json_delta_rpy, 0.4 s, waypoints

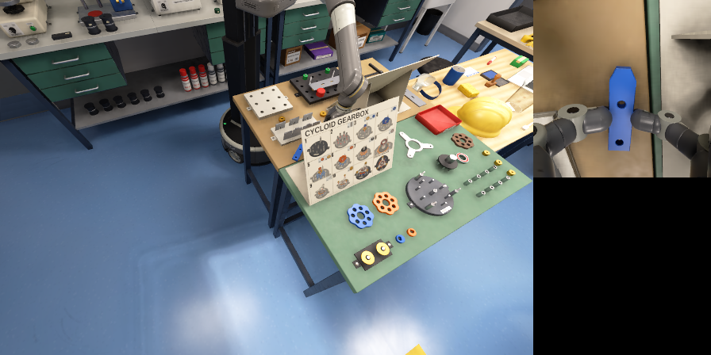R 708 -346 832, 3 -2 -100, 79 -61 3, 18, tips 0 -22 159, 30 108 170, 0 19 160, -30 113 166. Base. Camera 852 -1098 1588, -29 45 -84, 81 59 4

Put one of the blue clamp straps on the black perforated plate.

{"arm": {"position": {"x": -1.8, "y": 0.0, "z": 33.3}, "grip": 0.02, "thumb": {"thumb_x": 0.0, "thumb_y": 14.8, "thumb_z": -8.5}, "index": {"index_x": 0.0, "index_y": 1.0, "index_z": 0.0}, "middle": {"middle_x": 0.0, "middle_y": -22.0, "middle_z": -12.9}, "ring": {"ring_x": 0.0, "ring_y": -13.3, "ring_z": 8.3}}}
